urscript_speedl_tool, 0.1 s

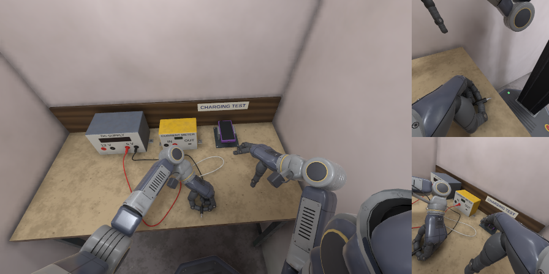R 129 514 307, -37 93 8, -37 -23 90, 96, tips 15 -12 123, 21 106 124, 4 106 125, -13 107 122, -28 104 102. L -13 676 220, -4 87 -50, -100 0 8, 1, tips 18 -34 106, 19 -56 108, 7 -44 74, -10 -40 66, -22 -39 59. Base. Camera 673, 0 76 65, 100 0 0

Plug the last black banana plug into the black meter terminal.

speedl(in_tool([0.000, 0.000, 0.000, 0.00, 0.00, 0.00]), a=5) # right
rq_move(0) # right
set_thumb([0.000, 0.000, 0.000]) # right
set_index([0.000, 0.000, 0.000]) # right
set_middle([0.000, 0.000, 0.000]) # right
set_ring([0.000, 0.000, 0.000]) # right
set_little([0.000, 0.000, 0.000]) # right
speedl(in_tool([0.001, -0.005, -0.003, 0.00, 0.00, 0.00]), a=5) # left
rq_move(255) # left
set_thumb([0.010, -0.076, -0.044]) # left
set_index([0.016, 0.066, -0.044]) # left
set_middle([0.000, -0.002, -0.024]) # left
set_ring([0.000, 0.000, -0.015]) # left
set_little([0.009, -0.005, -0.017]) # left
set_base([0.000, 0.000, 0.00])
